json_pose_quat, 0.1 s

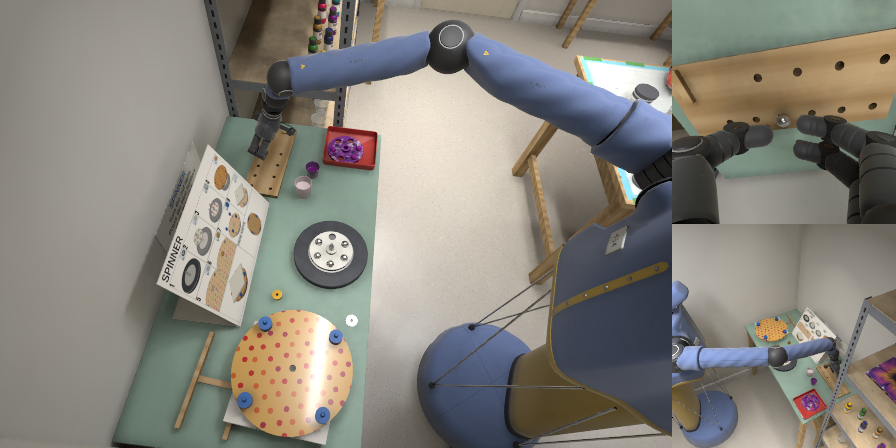R 1114 -249 71, 25 0 -97, -1 100 -1, 22, tips 0 -23 159, 15 22 160, -15 21 160. Base. Camera 599 549 1114, 14 -50 -85, -93 -37 6
{"arm": {"position": [1.114, -0.249, 0.071], "rotation": [0.125, -0.003, 0.992, -0.002], "gripper": 0.022, "thumb": [0.000, -0.023, 0.159], "index": [0.015, 0.022, 0.160], "middle": [-0.015, 0.021, 0.160]}, "base": [0.000, 0.000, 0.000]}

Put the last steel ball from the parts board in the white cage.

{"arm": {"position": [1.115, -0.249, 0.071], "rotation": [0.129, -0.003, 0.992, -0.004], "gripper": 0.023, "index": [0.015, 0.021, 0.160], "middle": [-0.015, 0.022, 0.160]}}
